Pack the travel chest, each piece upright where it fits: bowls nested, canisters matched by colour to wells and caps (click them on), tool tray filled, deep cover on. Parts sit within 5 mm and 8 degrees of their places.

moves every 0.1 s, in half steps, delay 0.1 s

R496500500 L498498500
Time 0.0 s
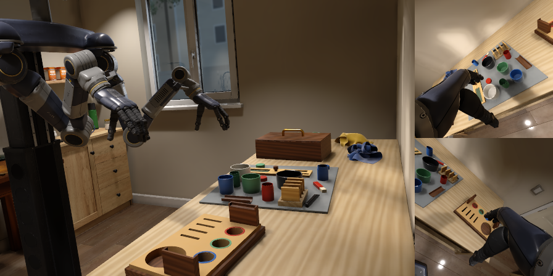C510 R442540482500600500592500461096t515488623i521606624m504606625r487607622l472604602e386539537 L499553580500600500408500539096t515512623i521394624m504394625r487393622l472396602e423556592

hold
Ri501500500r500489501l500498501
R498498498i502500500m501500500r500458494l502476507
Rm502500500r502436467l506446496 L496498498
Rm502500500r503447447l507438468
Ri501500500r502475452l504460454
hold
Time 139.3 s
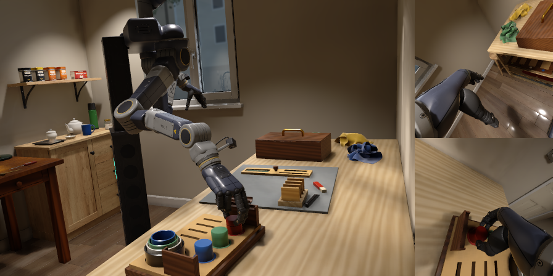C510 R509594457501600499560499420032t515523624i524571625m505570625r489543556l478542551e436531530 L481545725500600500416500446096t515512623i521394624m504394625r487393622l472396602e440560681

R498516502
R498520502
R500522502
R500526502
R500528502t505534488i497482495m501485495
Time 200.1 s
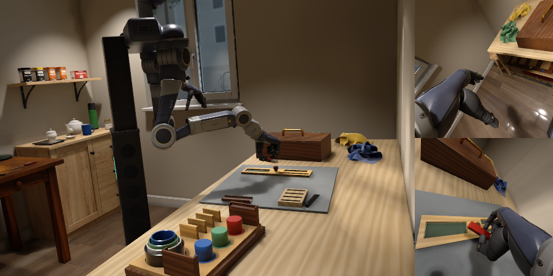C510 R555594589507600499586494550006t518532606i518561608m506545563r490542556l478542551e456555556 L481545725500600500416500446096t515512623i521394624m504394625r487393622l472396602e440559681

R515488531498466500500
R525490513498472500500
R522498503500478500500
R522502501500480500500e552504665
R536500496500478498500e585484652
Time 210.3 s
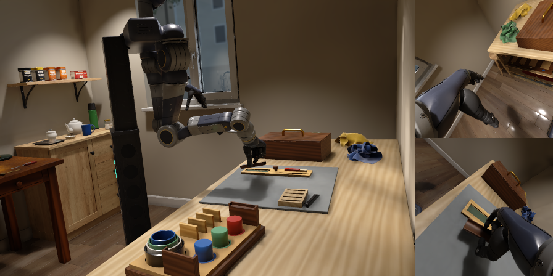C510 R540596586507600499543498590016t517525606i517568609m506545562r490543556l478542551e460558589 L481545725500600500416500446096t515512623i521394624m504394625r487393622l472396602e440559681

R524518573
R519524557500500496500
R510524533i502492496r499500500
R503522512
R500512504
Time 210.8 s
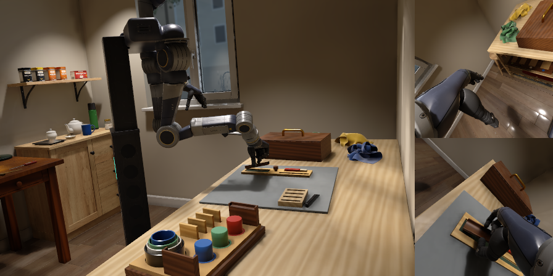C510 R546602602509600499544497590016t517525606i517568609m506545562r490543556l478542551e458558587 L481545725500600500416500446096t515512623i521394624m504394625r487393622l472396602e440559681

R498504500500500500500
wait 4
R500498498
hold
hold
hold
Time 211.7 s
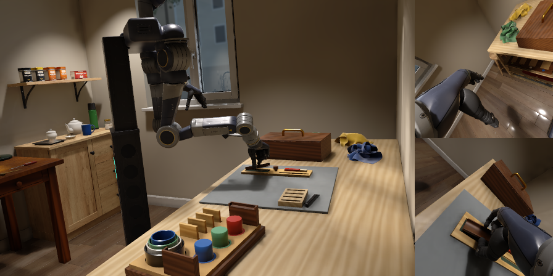C510 R546603602509600499544497590016t517525606i518568609m506545562r490543556l478542551e458558587 L481545725500600500416500446096t515512623i521394624m504394625r487393622l472396602e440559681

R498502498500506500500
R500506498498516502500
R498508500496516502500e489496519
R498508500498508500500
R498506500
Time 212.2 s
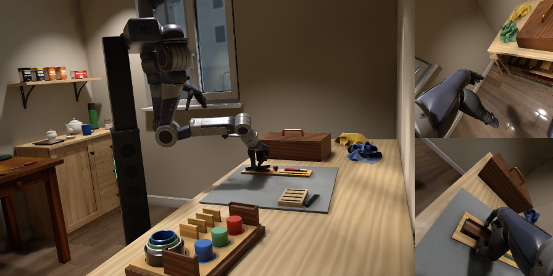C510 R546605602508600496552499586016t517525606i518568609m506545562r490543556l478542551e456557589 L481545725500600500416500446096t515512623i521394624m504394625r487393622l472396602e440560681

R496506500502500502500
R496508500502500504500
R498508498504500506500
R500506498504500508500
R500506498504500508500t500503499i501491495
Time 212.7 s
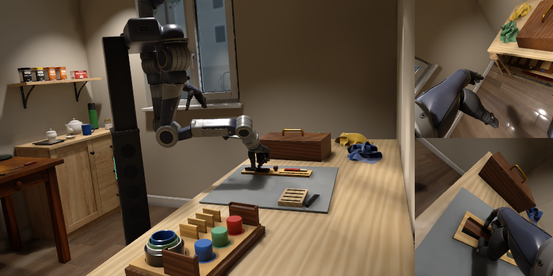C510 R545607602504600499552499585016t517525606i518568608m506545562r490543556l478542551e457558589 L481545725500600500416500446096t515512623i521394624m504394625r487393622l472396602e440560681

R500506498502500506500
R500506498
hold
hold
R498498498
R498490498
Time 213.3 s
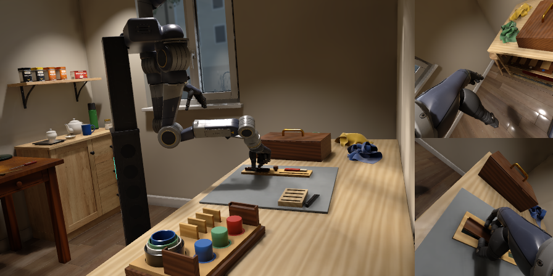C510 R545607602500600500552500585017t517524607i518567607m506545562r490543556l478542551e459558586 L481545725500600500416500446096t515512623i521394624m504394625r487393622l472396602e440560681

R500486498
R500488498
R498492500502500500500
hold
hold
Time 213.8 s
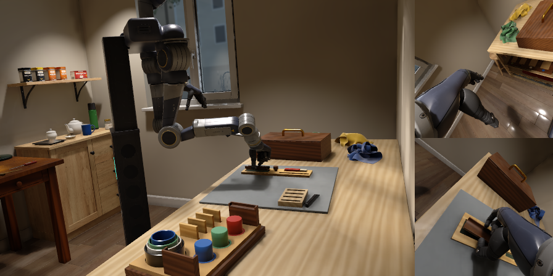C510 R546605602500600500552500585017t517524607i517567607m506545562r490543556l478542551e460559586 L481545725500600500416500446096t515512623i521394624m504394625r487393622l472396602e440560681

hold
R498498500498498498500
R498496500498496496500
R498496500498494492500
R500496500498492492500
R500496500498494492500
